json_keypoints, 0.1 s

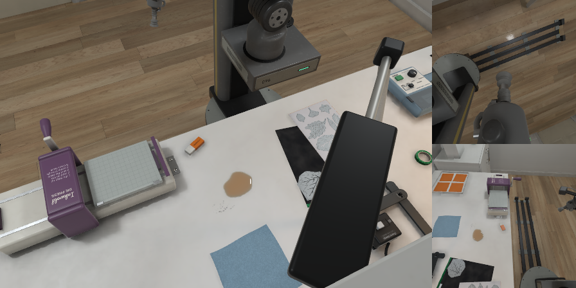R 120 -413 971, 22 -26 -94, -10 -97 24, 40. Base. Camera 910 -565 1535, -52 22 -83, 40 92 -1
{"arm": {"points": [93.2, -382.7, 1083.5, 123.0, -384.5, 963.4, 116.8, -442.5, 977.7]}, "base": [0.0, 0.0, 0.000]}

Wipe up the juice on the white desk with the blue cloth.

{"arm": {"points": [93.2, -384.1, 1082.9, 123.0, -385.7, 962.9, 116.7, -443.6, 977.1]}, "base": [1.1, -46.9, 0.000]}
